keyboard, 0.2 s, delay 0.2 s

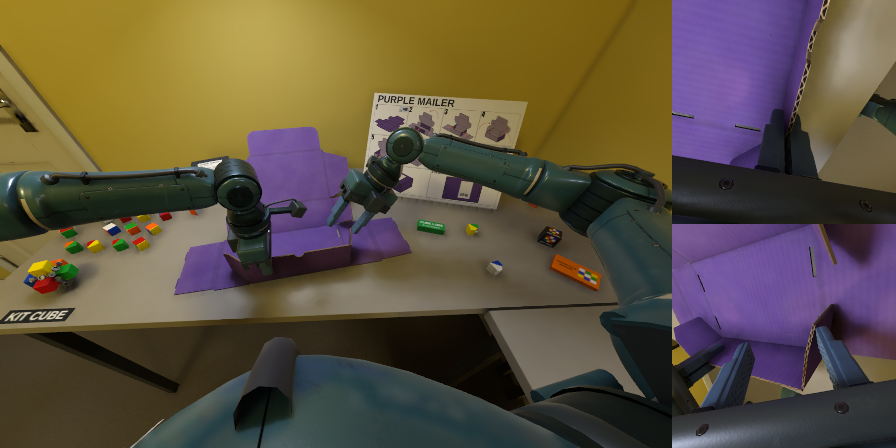R 19 355 375, -52 85 -11, 83 53 19, 60. L -146 395 283, 0 100 1, 21 1 -98, 3. Base. Head -13 43. Camera 445, 0 69 73, 100 0 0

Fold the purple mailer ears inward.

R> d1 f5 w7 i2 l9 L> x3
